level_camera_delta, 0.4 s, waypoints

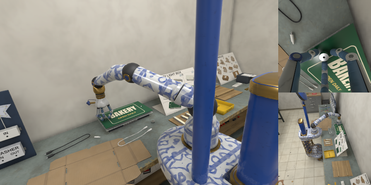R -288 517 922, -1 100 1, 52 0 85, 36, tips 0 -26 147, 23 13 147, -22 13 146. Base. Camera 594, -4 36 93, 99 10 0

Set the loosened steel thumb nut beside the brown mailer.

R499500500500599500500t500500500i500500500m500500500 B500500500
